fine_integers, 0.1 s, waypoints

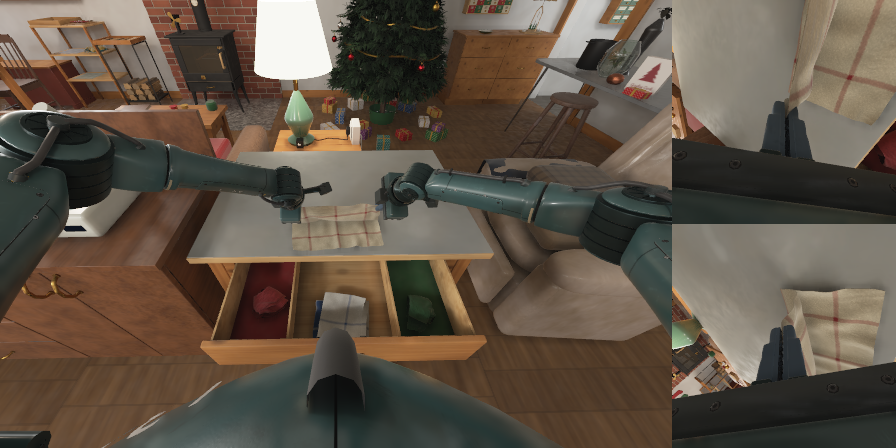R 648 -127 853, 56 20 -80, -82 -2 -58, 2. L 634 117 855, 58 8 -81, -81 -2 -59, 2. Base. Head 0 45. Camera 110 0 1318, 71 0 -71, 0 -100 0
64827,-12659,85282,-18802,17195,-3895,177,63412,11670,85510,-18752,17995,-5243,176,0,0,0,-7,7865

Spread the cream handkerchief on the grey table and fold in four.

62786,-12626,83287,-18792,17265,-3871,0,61167,11549,83376,-18752,18075,-5190,0,1,2,0,-7,7906
